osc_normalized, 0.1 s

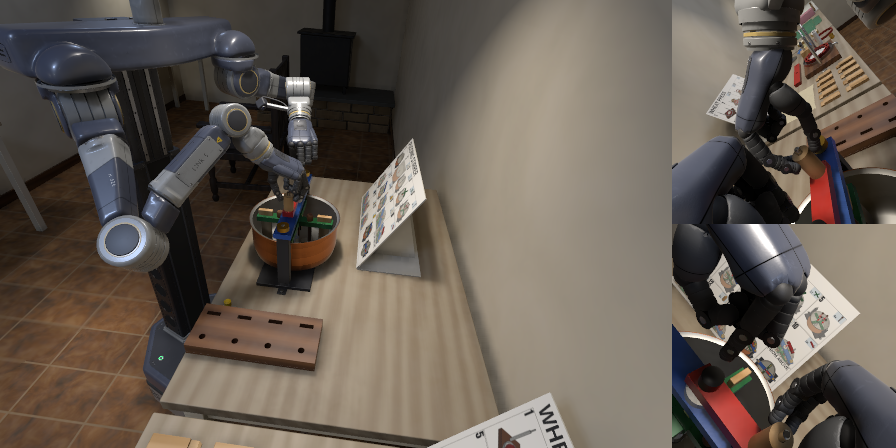R 391 36 249, -1 6 -100, 72 70 3, 21, tips 15 28 124, 24 64 126, 6 64 125, -9 42 57, -21 41 52. L 356 120 271, 15 -19 -97, -61 75 -24, 0, tips 21 -44 80, 17 -48 124, 7 -43 74, -10 -40 66, -22 -39 60. Base. Camera 847 -566 696, -38 73 -57, 86 50 7

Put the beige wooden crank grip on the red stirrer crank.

[0.000, 0.000, 0.000, 0.000, 0.000, 0.000, 0.42, 0.000, -0.009, -0.001, 0.000, 0.010, 0.000, 0.000, 0.010, 0.000, 0.000, 0.000, 0.000, 0.000, 0.000, 0.000, 0.000, 0.000, 0.000, 0.000, 0.000, 0.000, 1.00, 0.000, 0.000, 0.000, 0.000, 0.000, 0.000, 0.000, 0.000, 0.000, 0.000, 0.000, 0.000, 0.000, 0.000, 0.000, 0.000, 0.000, 0.000]
